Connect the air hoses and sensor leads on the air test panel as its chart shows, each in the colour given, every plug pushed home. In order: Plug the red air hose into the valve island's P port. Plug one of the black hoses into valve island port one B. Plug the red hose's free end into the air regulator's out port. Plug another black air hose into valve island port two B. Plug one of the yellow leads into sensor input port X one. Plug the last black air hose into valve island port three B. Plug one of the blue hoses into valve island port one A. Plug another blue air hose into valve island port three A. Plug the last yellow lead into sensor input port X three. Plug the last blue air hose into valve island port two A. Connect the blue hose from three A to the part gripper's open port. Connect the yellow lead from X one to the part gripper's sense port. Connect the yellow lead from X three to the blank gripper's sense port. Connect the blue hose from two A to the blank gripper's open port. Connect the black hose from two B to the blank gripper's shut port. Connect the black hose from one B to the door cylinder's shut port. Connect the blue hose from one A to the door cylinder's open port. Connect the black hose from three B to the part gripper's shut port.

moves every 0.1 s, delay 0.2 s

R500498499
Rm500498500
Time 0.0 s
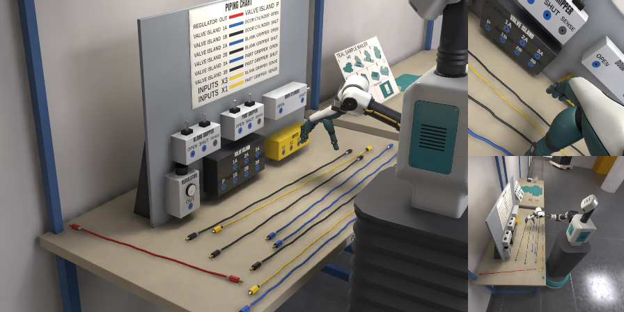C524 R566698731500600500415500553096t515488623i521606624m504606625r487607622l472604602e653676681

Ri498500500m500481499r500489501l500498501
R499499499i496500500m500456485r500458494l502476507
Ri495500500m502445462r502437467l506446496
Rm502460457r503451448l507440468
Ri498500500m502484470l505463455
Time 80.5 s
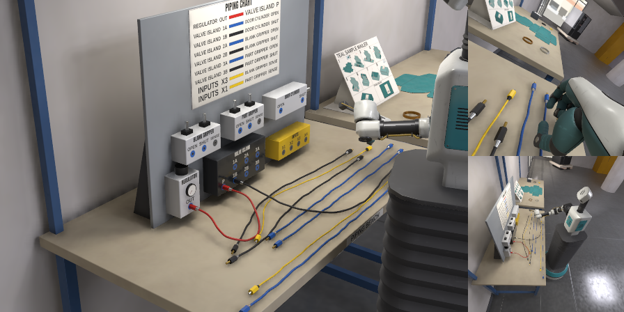C524 R624718783509596527565473571012t518528607i517566608m506544574r490541566l479539560e674674712

R490504507498482488500
R490503507498483488500
R490504507498483488500
R489503507497482488500
R490503507497482488500
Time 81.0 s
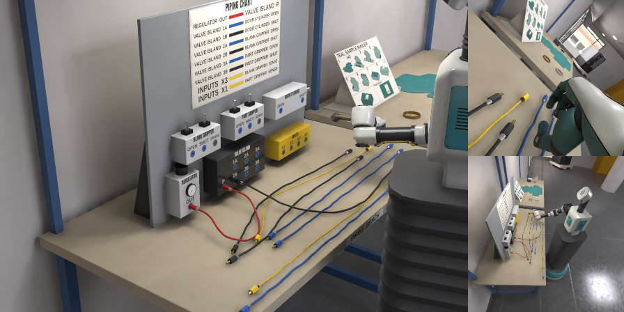C524 R620720787521594528535466587012t518528607i517566608m506544574r490541566l479539560e670678709

R490503507497482488500
R490504507498482487500
R489504507498483488500
R489504507497483488500
R489503507497482488500
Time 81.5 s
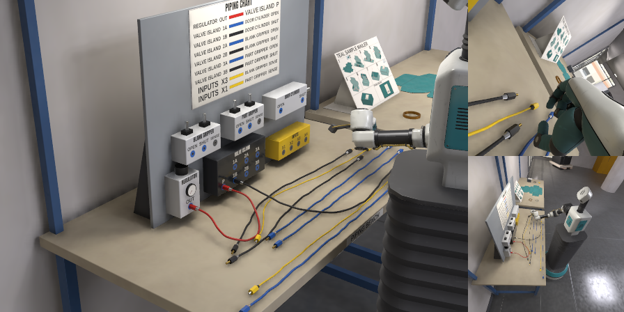C524 R616723791532589531501467594012t518528607i517566608m506544574r490541566l479539560e668680709

R490503507497482488500
R490503507498482488500
R490504507498483488500
R489504507498482488500
R490504507497482488500
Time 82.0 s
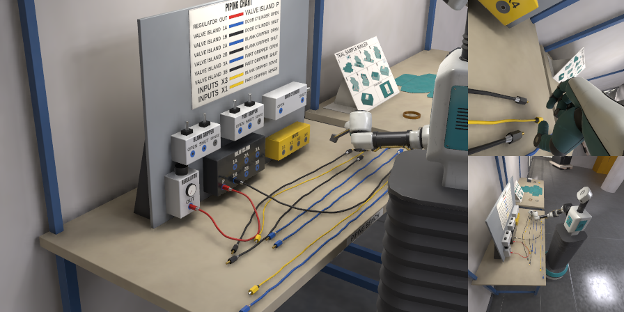C524 R611725795540584538468474591012t518528607i517566608m506544574r490541566l479539560e665680708

R490503507497482488500
R490503507497483488500
R490503506498483488500
R491503505498485489500
R493502504498487491500
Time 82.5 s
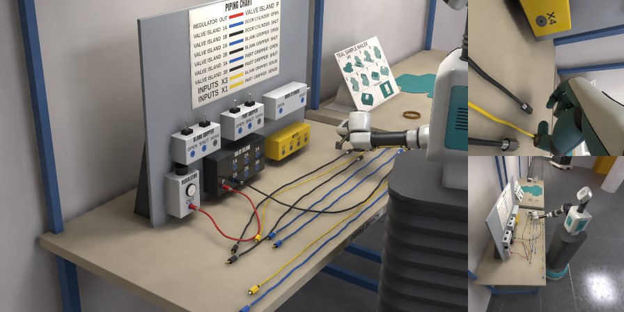C524 R606727799544577546439488578012t518528607i517566608m506544574r490541566l479539560e663680709

R495501503498491494500
R496499502499494496500
hold
hold
hold
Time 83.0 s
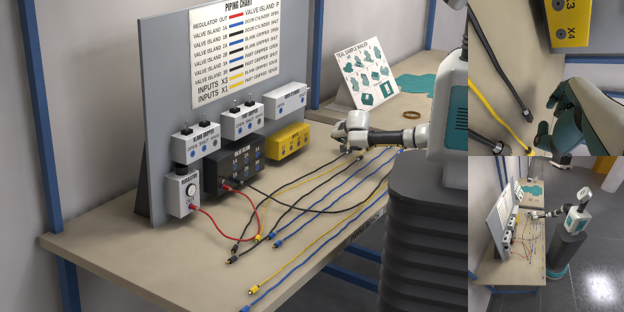C524 R603729802545572553424500565012t518528607i517566608m506544574r490541566l479539560e660680710

hold
hold
R501499499
hold
R501498499
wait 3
R501503500499501499500
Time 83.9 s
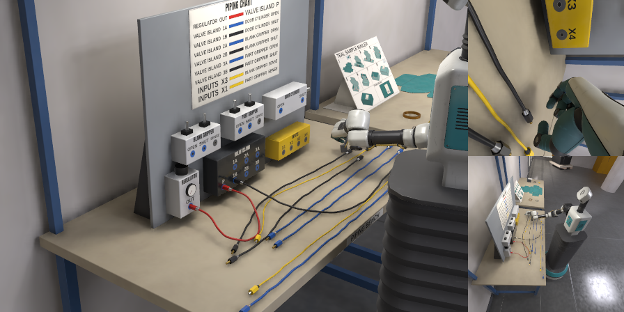C524 R603729802545572553424500565012t518528607i517566608m506544574r490541566l479539560e660680710

R502507502498501498500
R503514503497502497500
R503517503497503497500
R502517502
R501514501
R500510499500500499500
